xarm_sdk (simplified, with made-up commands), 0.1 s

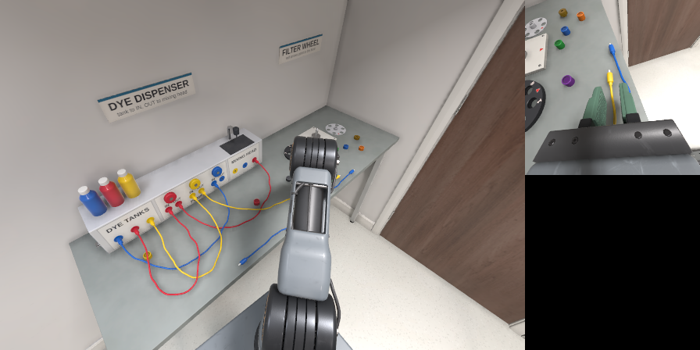R 399 -533 59, -5 -86 -51, -100 7 -2, 24. Base. Camera 5 117 747, 57 -43 -70, -60 -80 0
arm.set_servo_cartesian([398.6, -533.3, 58.6, -178.2, -59.6, -95.2])
arm.set_gripper_position(213)
base.move(0.0, 0.0, 0.0)

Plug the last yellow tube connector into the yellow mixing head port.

arm.set_servo_cartesian([401.2, -556.5, 46.5, -178.3, -59.6, -95.2])
base.move(-0.1, 0.0, 0.0)
